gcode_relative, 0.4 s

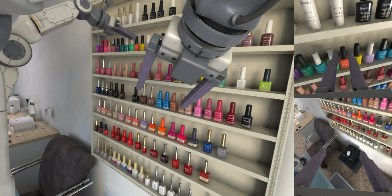R 529 -255 1464, 45 66 -60, 59 -72 -35, 80. L 846 167 1652, 95 -17 -28, -18 -98 0, 22. Camera 277 -428 1507, 75 64 -18, 65 -76 5

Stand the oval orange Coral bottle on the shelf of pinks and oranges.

T2 G91 G1 X19.2 Y-3.2 Z-3.0
